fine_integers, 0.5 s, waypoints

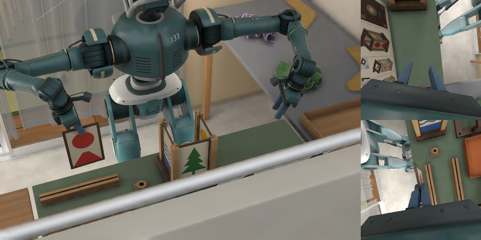R 312 -342 266, -7 33 -94, 100 2 -6, 4. L 384 361 188, -12 -32 -94, -94 34 0, 42. Base. Camera 1559 -474 1378, -70 27 -66, 36 93 0
31176,-34197,26563,-19980,-20222,-2777,390,38390,36063,18822,16326,-23282,2809,4234,0,0,0

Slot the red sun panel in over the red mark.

29204,-17248,35892,-19691,-19936,-2418,0,38388,36061,18826,16325,-23282,2816,4234,-20,-11,0
